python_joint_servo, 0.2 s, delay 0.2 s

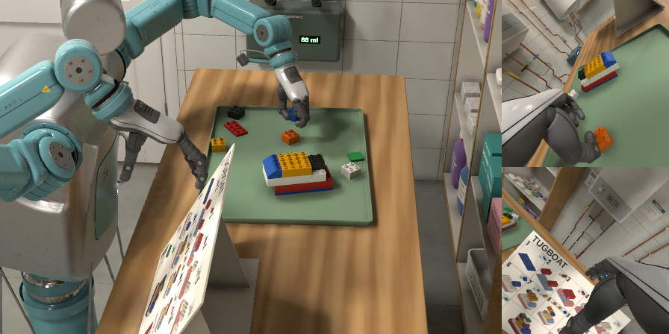R joints 52 124 5 113 123 -81 22, 369 -391 321, 0 0 -100, 100 0 0, 96, tips 15 -12 123, 21 106 124, 4 106 125. L joints 124 65 -109 108 105 -49 -12, 542 246 55, 0 0 -100, -63 78 -1, 15, tips 18 -26 107, 17 -68 107, 6 -44 74. Torso joints 170. Base. Camera 619 -1457 1036, -9 84 -54, 100 9 -1
right.servo_j([0.902, 2.161, 0.087, 1.979, 2.146, -1.408, 0.388])
right.gripper.move(0.096)
right.move_thumb(0.015, -0.012, 0.123)
right.move_index(0.021, 0.106, 0.124)
right.move_middle(0.004, 0.106, 0.125)
left.servo_j([2.168, 1.127, -1.906, 1.887, 1.825, -0.855, -0.217])
left.gripper.move(0.015)
left.move_thumb(0.018, -0.026, 0.107)
left.move_index(0.017, -0.068, 0.107)
left.move_middle(0.006, -0.044, 0.074)
torso.move(0.170)
base.move(0.000, 0.000, 0.000)

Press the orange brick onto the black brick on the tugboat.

left.servo_j([2.156, 1.155, -1.914, 1.898, 1.805, -0.849, -0.212])
left.move_middle(0.006, -0.044, 0.075)
